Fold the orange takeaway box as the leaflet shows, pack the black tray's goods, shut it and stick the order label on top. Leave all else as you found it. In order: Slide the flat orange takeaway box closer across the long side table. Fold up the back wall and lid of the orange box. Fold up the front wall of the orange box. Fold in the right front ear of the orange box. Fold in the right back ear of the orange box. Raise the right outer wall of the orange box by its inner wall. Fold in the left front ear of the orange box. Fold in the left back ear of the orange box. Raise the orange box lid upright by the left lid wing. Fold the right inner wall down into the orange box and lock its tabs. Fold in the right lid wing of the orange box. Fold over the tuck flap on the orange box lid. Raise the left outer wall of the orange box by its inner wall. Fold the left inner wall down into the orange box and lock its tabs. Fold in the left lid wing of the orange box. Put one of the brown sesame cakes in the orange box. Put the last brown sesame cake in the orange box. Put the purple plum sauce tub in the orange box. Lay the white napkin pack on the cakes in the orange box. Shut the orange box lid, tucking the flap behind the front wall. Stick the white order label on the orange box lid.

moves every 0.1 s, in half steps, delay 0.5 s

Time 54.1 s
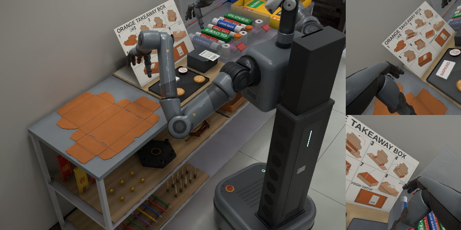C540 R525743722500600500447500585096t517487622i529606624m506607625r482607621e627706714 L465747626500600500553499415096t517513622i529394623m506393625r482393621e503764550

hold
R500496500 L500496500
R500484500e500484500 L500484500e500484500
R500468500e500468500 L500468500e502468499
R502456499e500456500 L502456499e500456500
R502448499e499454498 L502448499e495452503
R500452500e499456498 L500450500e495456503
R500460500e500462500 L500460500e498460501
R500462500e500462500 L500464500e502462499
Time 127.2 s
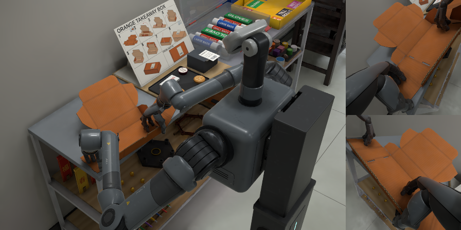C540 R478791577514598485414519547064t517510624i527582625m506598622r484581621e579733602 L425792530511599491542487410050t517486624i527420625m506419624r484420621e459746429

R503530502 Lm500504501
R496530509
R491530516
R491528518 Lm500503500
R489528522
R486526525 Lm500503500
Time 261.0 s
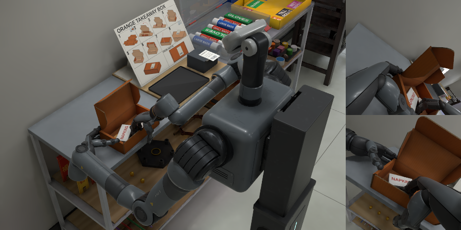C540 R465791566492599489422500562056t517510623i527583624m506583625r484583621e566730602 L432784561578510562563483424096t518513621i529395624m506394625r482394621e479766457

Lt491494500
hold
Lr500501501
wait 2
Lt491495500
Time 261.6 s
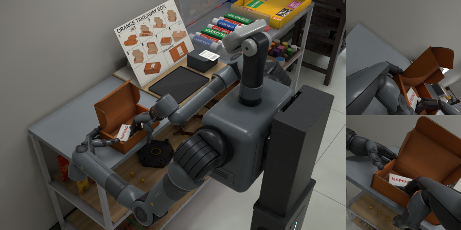C540 R464791566492599489422500562056t517510623i527583624m506583625r484583621e566730602 L432784561578510562563483424096t518511622i529395624m506394625r482393621e479766457

Lr500502501
hold
Lt490495500
Lr500502500
Lr500503500
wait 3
R500498500e498492503
R502480497 L498508499
R506458495
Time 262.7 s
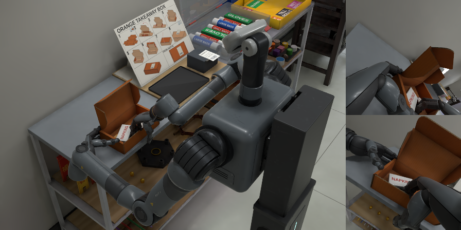C540 R464791566492599489422500562056t517510623i527583624m506583625r484583621e566730602 L432784561578510562563483424096t517511621i529395624m506394625r482394621e479766457

R505434496 Lt490494500
R498414503501500498500e496458515
R486400512504498495500e482444514
R477390520508498493500e476440512
R472384524510498493500e465434506
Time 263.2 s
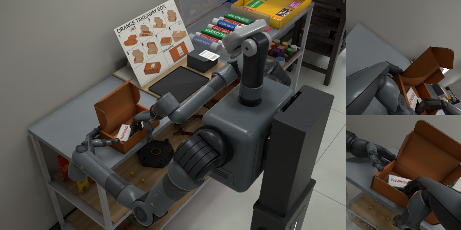C540 R465788566492599489422500562056t517510623i527583624m506583625r484583621e566729603 L432784561578510562562483424096t517511621i529395624m506394625r482394621e479766457

R468382526512498491500
R460386533509498492500
R453398539508498493500
R439424547 Lt490495500r500503501
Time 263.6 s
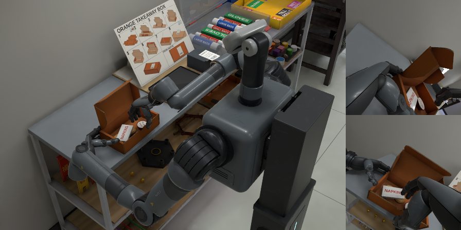C540 R464768567493599491421500562056t517510623i527583624m506583625r484583621e565720605 L432784561578510562562483424096t517511621i529395624m506394625r482394621e479766457

R429454554
R426482557500500500500e461486483
R429500557e459490481
R432510553e456496479
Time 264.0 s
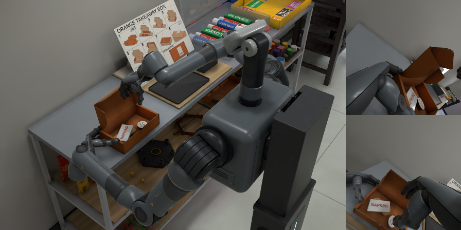C540 R457743573499600499420500560056t517510623i527583624m506583625r484583621e557707606 L432784561578510562563483424096t517511621i529395624m506394625r482394621e479766456

R435510549
R459508531
hold
hold
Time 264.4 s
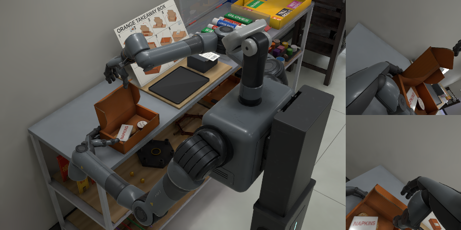C540 R442734585501600500420501560056t517510623i527583624m506583625r484583621e548701602 L432783561578510562563483424096t517511621i529395624m506394625r482394621e479766457

R500504503 Lt490494500
hold
hold
R496502502
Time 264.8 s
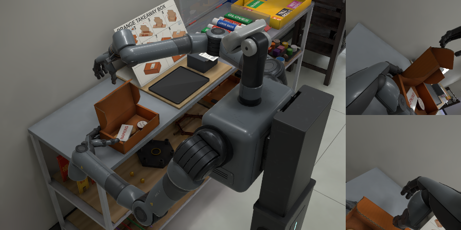C540 R432735593501600500420501560056t517510623i527583624m506583625r484583621e540700598 L432784561578510562563483424096t517511621i529395624m506394625r482394621e479766457

R496504502
Lr500503501
hold
hold
hold
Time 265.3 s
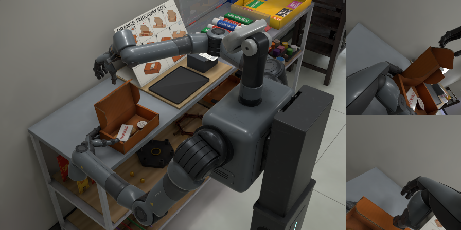C540 R432735593500600500420500560056t517510623i527583624m506583625r484583621e540700598 L432783561578510562563483424096t517511622i529395624m506394625r482394621e479766457

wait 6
Lr500504500
hold
hold
hold
Lr500503501
R497502500
R498506499t500504500i500496500m500496500r500496500
R504524495t501508500m500498500 Lr500503502
R512538491t500501500i500499500m500499500r500499500
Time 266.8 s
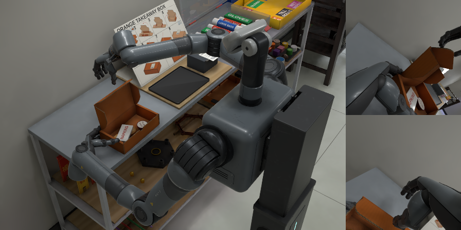C540 R432736593500600500420500560056t517510623i527583624m506583625r484583621e540701598 L432783561578510562562483424096t517511621i529395624m506394625r482394620e479766457

R521534486t500506500i500497500m500498500r500499500
R527524481t500499500i500499500m500499500
R535518477
R538520473
R538522473e527506513 Lr500504500
R536526472t499498500e526502512
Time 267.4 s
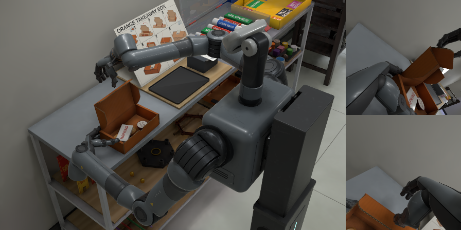C540 R433740592500600500420500560048t517515624i527580624m506581625r484580621e541703599 L432783561578510562563483424096t517511621i529395624m506394625r482394621e479766457

R535528474t499498500e521512509
R533532477t499498500e518516506
R530536477t499498500 Lr500503501
R527540478
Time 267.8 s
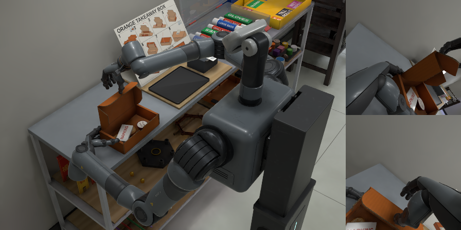C540 R440744587500600500420500560047t517516624i526578624m506579625r484580621e547706601 L432783561578510562563483424096t517511621i529395624m506394625r482394622e479766456

R526542479
R522538481
R510522490
R502510497
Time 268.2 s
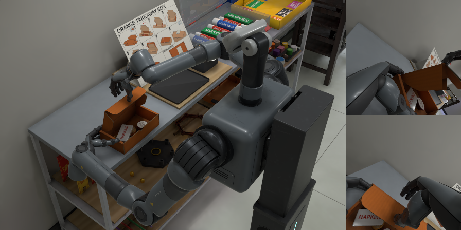C540 R448750581500600500420500560048t517515623i526579624m506579625r484580621e552708604 L432783561578510562562483424096t517511621i529395624m506394625r482394621e479766457

Rm500499500
Rt501501500
hold
hold
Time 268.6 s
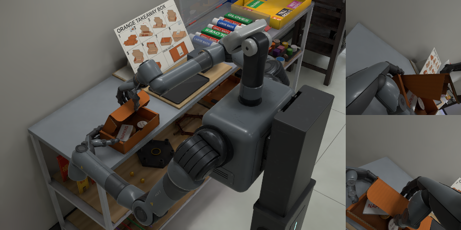C540 R454758576500600500420500560049t516514623i526579624m506580625r484580621e555712604 L432783561578510562562483424096t517511621i529395624m506394625r482394621e479766457

R497506500500500500500t501502500r500498500
R500510500503500502500t501508500r501493500
R496516502505500506500r501492500
R491518506507500510500i500496500m500498500r500496500
R490520507509500512500i500495500m500497500
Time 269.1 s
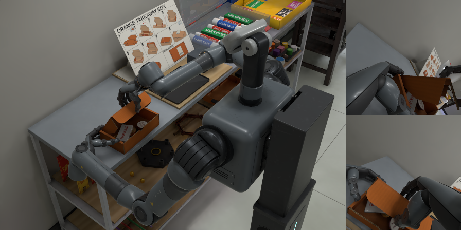C540 R455759576500600500420500560050t516513623i526579624m506579625r484580621e556712604 L432783561578510562562483424096t517511621i529395624m506394625r482394621e479766457

R490518507510500513500t501506499r500498500 Lt491495500
R492516507510500513500t500506499i500497500m500497500
R494514505509500514500t500506499i500497500
R495514504509500514500m500498500r500498499e507510500
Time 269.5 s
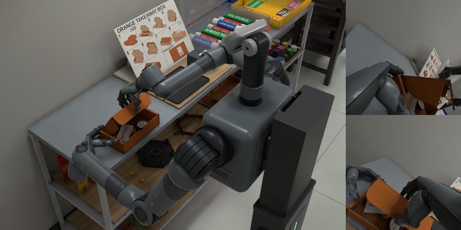C540 R454760576496600503420495560047t517516624i526579624m506579625r485574621e556713604 L432783561578510562563483424096t517511622i529395624m506394625r482394621e479766457

R495512504510500513500r500498499 L497506500
R498512503509500512500 L496490502
R502512501507500510500t501503500 L493470502
R503512500508500509500i500499500 L487464498
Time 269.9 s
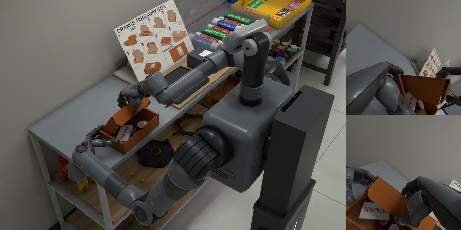C540 R453763577486598511421483559040t517519623i526575624m506576625r485573621e558716604 L432783561578510562562483424096t517511622i529395624m506394625r482394621e479766457

R504512498510500510500 L480466487t503501501r500501501
R506516495510500513500 L469476469t507505501r500498500
R510522493512500517500 L460488457t508505501r500497499
R512524494514500521500 L455494450t505503500
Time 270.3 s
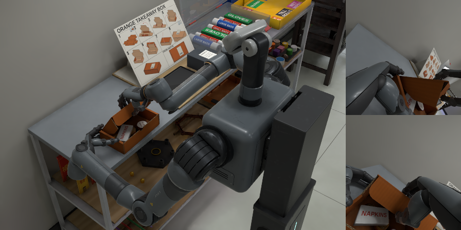C540 R452764577477596517424471558036t516521623i526573625m506574625r485572620e559718604 L431782561578510562563483424096t511509621i529395624m506394625r482395621e479766456

R513528492516500522500t501503500i500496499m500497499e510526493 L455496453
R512530491517502521500e504526491 L472498471
R510530493517500521500e503528490
R509528494516500522500t500504500i500497500m500499500e504530488
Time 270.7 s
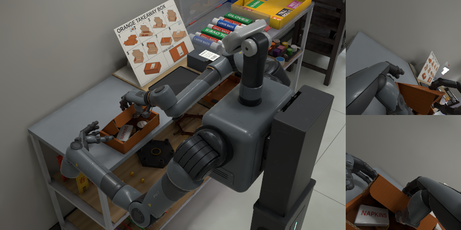C540 R454766576469592524427461555035t517522623i526573625m506574625r485572620e561722604 L426775556578510562563484424096t513510622i529395624m506394625r482396622e476765454

R508528496516500522500e501528488
R508528496514500518500m500499500
R505524496512500514500
R503514500507500508500
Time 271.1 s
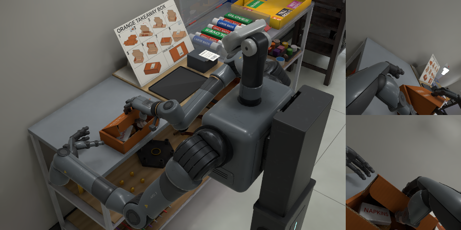C540 R456770574455582535434443550034t517522623i526572624m506573624r485572620e563727602 L419775548578510562563484424096t516512622i529395624m506394625r482394621e472763452

hold
R498502503
hold
Rm500498500
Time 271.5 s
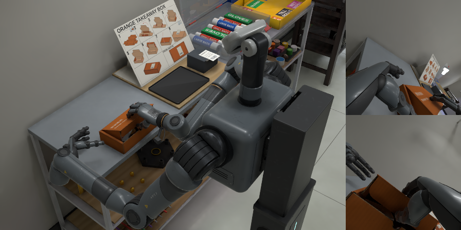C540 R458775573443571543444429543035t517522623i526573625m506573624r485572620e564733600 L419775548578510562563484424096t516512622i529395624m506394625r482394621e472763452

R499500502493500492500t500501500i500499500m500499500
R500500500486500482500t500499500i500501500m500501500r500501500
R502500501483500477500t500499500i500502500m500502500r500502500
R503500500482502474500t500499500i500502500m500502500r500502500
R502500497481500473500i500502500m500502500r500502500e497478508 L498500499
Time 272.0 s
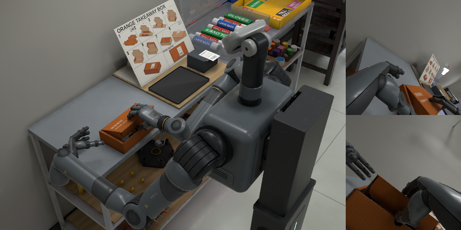C540 R458776573442569544445427541035t517522623i526573625m506573624r485572620e564734599 L419775548578510562563484424096t516512622i529395624m506394625r482394621e472763452

R502500497479500474500t500497500i500504500m500505500r499506500
R505502496479500474500t501493500i501508500m500509500r499509500
R508506493481500473500i501508500m500509500
R508506493481500473500t500496500i501507500
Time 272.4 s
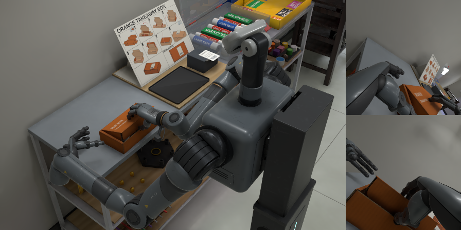C540 R459776573452580536436439548042t516517624i526576625m506576625r485574620e565733600 L419775548578510562563484424096t516512622i529395624m506394625r482394621e472763452

R506510495479500474500m500503500e491482506
R505512496481500475500e489482504
R505512496484500478500i500499500m500498500e490486503
R505512496486500482500i500497500m500496500
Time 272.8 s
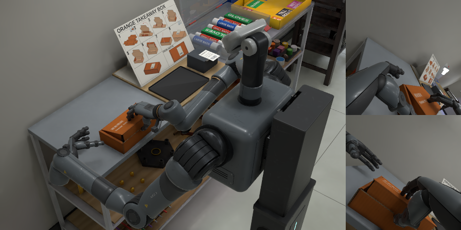C540 R461777571469592524427461555054t517512624i527582625m506584625r484581621e564729602 L419775548578510562563484424096t516512622i529395624m506394625r482394621e472762452

R504512495490500487500i500496500m500494500
R501508498495500494500m500494500
Rm500495500
R503506500i500498500m500495500
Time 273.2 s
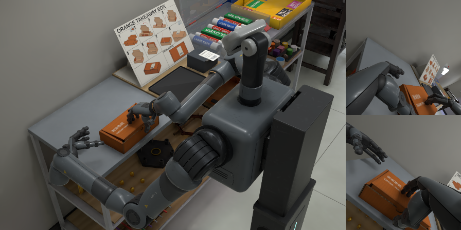C540 R463779570487599510421483559062t517510624i527587625m506591624r484583620e563725603 L419775548578510562563484424096t516512622i529395624m506394625r482394621e472763452

Rm500495500
R504502501t500502500i500497500r500497501 Lt500495502i499506501m500502500r500503500
R508482509t500507500i499492500m500492500r500495501 Lt500493502i499508501m500504500r500505500
R516460522500498500500t500510500i499489500m500489500 Lt500494501i499507501m500504500r500505500
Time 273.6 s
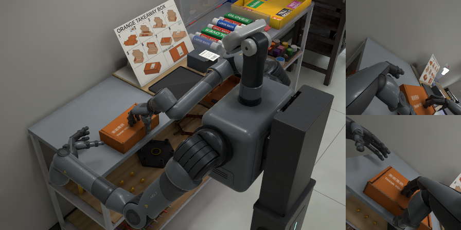C540 R463780569494600505420492560059t517510624i527585625m506587624r484583620e562724603 L419775548578510562563484424096t516512622i529395624m506394625r482394621e472763452

R542458554504492505500t501510499i500495500m500498500r500496500 L502500501t500495500i500505500m500504500r500505500
R570470586504486511500t502525495i499487498m500494499r501494500e622450528 Lt500496500i500504500m500504500r500505500
R589480608503484512500t500501500i500498500m500497500e652434518 Lt500496500i500504500m500505500r500505500
R595482616506482512500t500506499i500494499m500496500e657422499 Lt500496500i500504500m500505500r500505500
R596486616506480512500t499490502i500504501e643418481 Lt500496500i500504500m500505500r500505500
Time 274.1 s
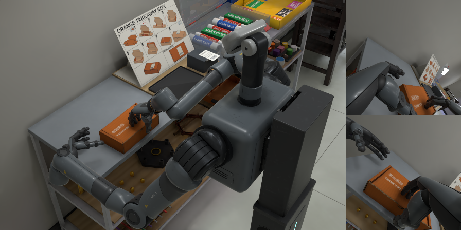C540 R464779570494600504420493560053t517512624i527581625m506582624r484581621e563723604 L419775548578510562563484424093t517508623i528400625m506396625r482397621e472763452

R594486614506480512500e626414463 Lt500496500i500504500m500505500r500505500
R593484616506482512500e602418455 L498500499t500496500i500504500m500505500r500505500
R588484609505482514500i500501500e578436454 L498500499t500496500i500504500m500505500r500505500
R563490578503488510500e543456470 Lt500496500i500504500m500505500r500505500
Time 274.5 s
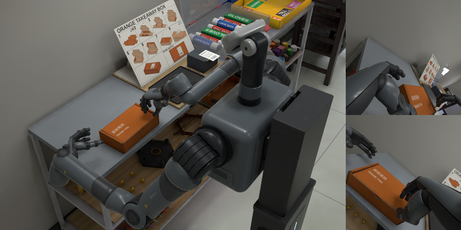C540 R477772586487599506416486552025t518531622i526569624m506574624r485574621e586713609 L419775548578510562563484424082t517502624i528406625m506401625r483403621e472763452

R537498543502492504500e522482484 Lt500497500i500504500m500505500r500505500
R519498527 Lt500497500i500504500m500505500r500505500
R517498523500496503500 Lt500497500i500504500m500505500r500505500
R517496523500496503500 Lt500497500i500505500m500505500r500505500
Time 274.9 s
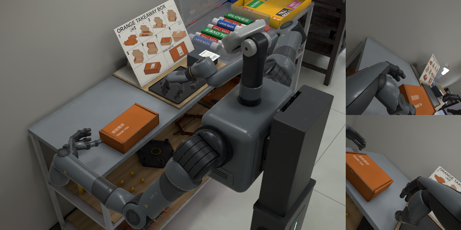C540 R497768612477597508411476539035t517522624i526573625m506573624r485573621e614695602 L419775548578510562563484424072t517497624i527411625m506407625r483409621e472763452

R525500524500496503500 Lt500497500i500505500m500505500r500505500
R523498525500496503500 L502500501t500496500i500505500m500505500r500505500
R524498528500496503500 L502500501t500496500i500505500m500505500r500505500
R524494531502496504500 Lt500496500i500505500m500505500r500505500
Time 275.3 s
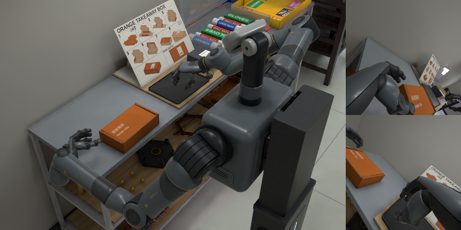C540 R507767624472596509410471532036t517521624i526573625m506573624r485573621e621689597 L419775548578510562563484424062t517493624i527416625m506413625r484415621e472763452

R541496552504494508500e540560478 Lt500496500i499505500m500505500r500505500
R558496572507494513500e545580467 Lt500496500i499506500m500505500r500505500
R571500579511500521500e548604454 Lt500495500i499506500m500505500r500505500
R568506572517510533500 Lt500495500i499506500m500505500r500505500
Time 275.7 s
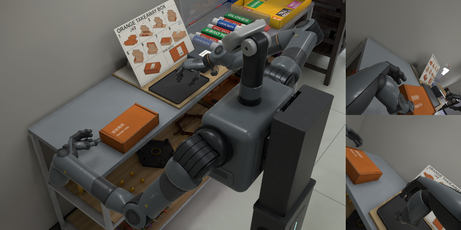C540 R511766629470595508410469529036t517521624i526573625m506573624r485573621e625692595 L419775548578510562563484424053t517490624i526422625m506419625r485421621e472763452

R568516569521518541500 Lt500495500i499506500m500505500r500505500
R565520567522522544500 Lt500495500i499506500m500505500r500505500
R562522564523524545500 Lt500495500i499506500m500505500r500505500
R557522564523522545500 L498500499t500494500i499506500m500505500r500505500
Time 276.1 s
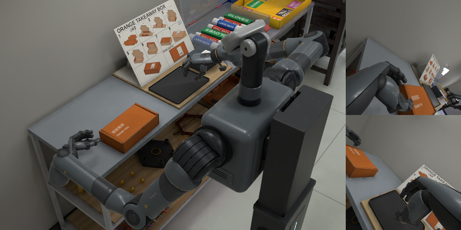C540 R520765641464593510410462524036t517521624i526573625m506573624r485573621e632704590 L419775548578510562563484424042t517485624i526428625m506425625r485427621e472763452

R557524564523522545500 Lt500494500i499506500m500506500r500505500
R557524564523524545500 Lt500494500i499506500m500506500r500505500
R559524565523524545500 Lt499494500i499507500m500506500r500505500
R558522566523522543500 Lt499494500i499506500m500506500r500505500
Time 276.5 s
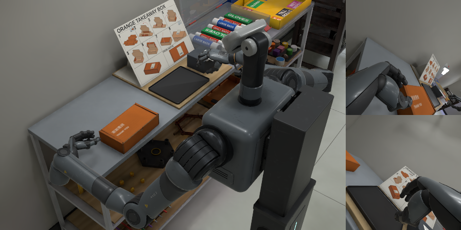C540 R535767657442576527428436526036t517521624i526573625m506573624r485573621e637736574 L419775548578510562563484424029t517479624i525436625m506432625r486433621e472763452

R541516551517518533500 Lt500494499i500504499m500506499r500505500
R518506526508508516500 Lt500494500m500506500r500505500
R502498507502502504500 Lt500494500m500505500r500505500
R502494501
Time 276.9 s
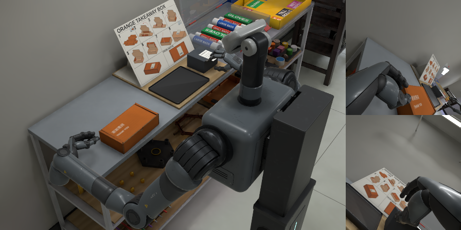C540 R548771672427546550459412522036t517521624i526573625m506573624r485573621e620760563 L419775548578510562563484424016t517473624i524443625m506438625r486439621e472763452

Lt500494500
Lt501495499i500499500m500501500
L500500503
R501496498 Li500498500
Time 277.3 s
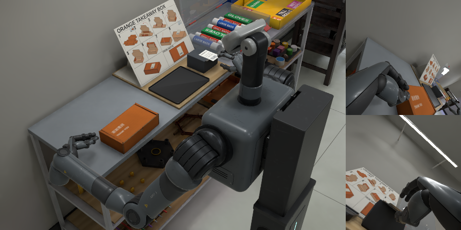C540 R557774682425522563483402514036t517521624i526573625m506573624r485573621e605764568 L419775548578510562563484424001t517465624i524451624m506446625r487445621e472763452

L502500501i500499500
hold
Lt501496499
hold
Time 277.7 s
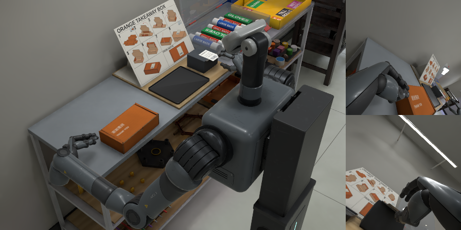C540 R557774682426522563484402514036t517521624i526573625m506573624r485573621e605764568 L419775548578510562563484424000t516462625i524451624m506449625r487449621e472763452

hold
R500498500
Lt500496499i500498500
Li500498500
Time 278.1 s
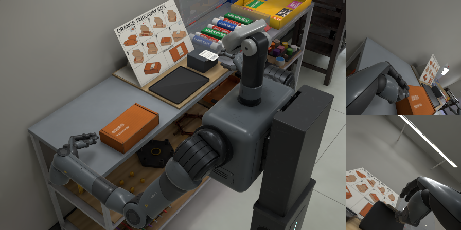C540 R557773682426522563483402514036t517521624i526573625m506573624r485573621e605764568 L419775549578510562563484424000t516462624i524451624m506449625r487449621e472763452

Li500498500
R498500499 L500500497t501497499i500498500
Li500498500m500500499
Li500498500
Lt501496499
Li500499500m500501500
Lt501495498
R502500501 L499500502
Lt501496499
L502500501t501495499
